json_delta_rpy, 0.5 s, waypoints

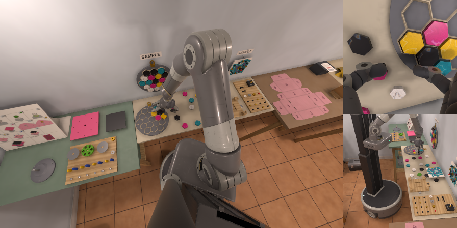R 396 345 49, 0 4 -100, -16 99 4, 47, tips 0 -36 158, 30 119 162, 0 34 160, -30 124 158. Base. Head 19 64. Camera -2 177 878, 41 14 -90, 32 -95 0

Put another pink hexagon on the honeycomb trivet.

{"arm": {"position": {"x": 49.7, "y": -43.0, "z": -21.6}, "rotation": {"roll": 0.5, "pitch": 0.0, "yaw": -18.4}, "thumb": {"thumb_x": 0.0, "thumb_y": 0.4, "thumb_z": 0.1}, "index": {"index_x": 0.0, "index_y": 5.5, "index_z": -4.4}, "middle": {"middle_x": 0.0, "middle_y": 0.1, "middle_z": 0.0}, "ring": {"ring_x": 0.0, "ring_y": -0.9, "ring_z": 0.4}}, "head": {"pan": -0.1, "tilt": -0.1}}
